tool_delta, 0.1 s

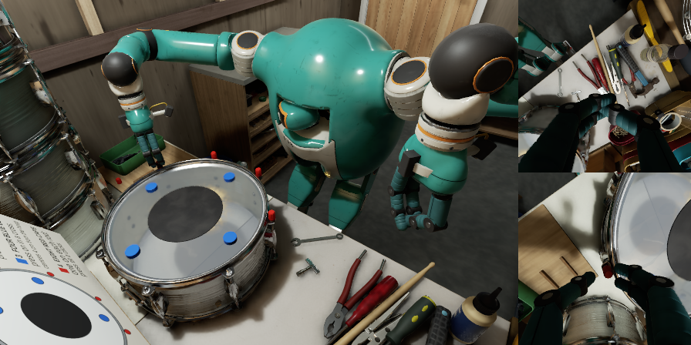R -311 442 622, 7 99 -9, 35 -11 -93, 26, tips 0 -22 146, 12 21 147, -12 21 146. L 201 349 286, 0 100 -1, 20 -1 -98, 0, tips 0 -1 139, 12 7 141, -12 0 145. Base. Camera 1378, -5 64 77, 100 7 0

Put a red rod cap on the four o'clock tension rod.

R500507489511497500501t500500500i500500500m500499500 L500500500t500508503i500487507m500493503 B500500500
